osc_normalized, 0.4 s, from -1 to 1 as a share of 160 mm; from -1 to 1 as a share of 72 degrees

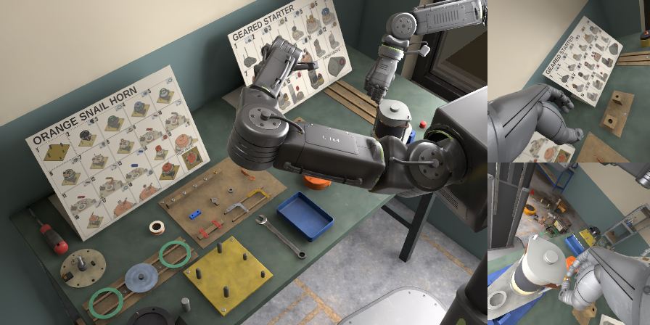R 438 -49 184, 0 -2 -100, -49 87 -2, 1, tips 14 29 91, 16 48 93, 5 36 62, -8 34 56, -18 33 50. L 533 238 272, 0 0 -100, -97 26 0, 37, tips 13 -14 105, 20 -64 105, 6 -64 106, -8 -34 55, -18 -32 50. Base. Camera -352 811 1164, 59 -32 -74, -49 -87 -1

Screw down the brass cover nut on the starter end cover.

[0.001, -0.002, -0.007, -0.001, -0.010, -0.407, 1.00, 0.012, 0.070, -0.031, 0.009, -0.034, -0.038, 0.000, -0.002, -0.020, 0.000, 0.000, -0.019, 0.005, 0.000, -0.013, 0.000, 0.000, 0.000, 0.000, 0.000, 0.000, 0.09, 0.000, 0.000, 0.000, 0.000, 0.000, 0.000, 0.000, 0.000, 0.000, 0.000, 0.000, 0.000, 0.000, 0.000, 0.000, 0.000, 0.000, 0.000]
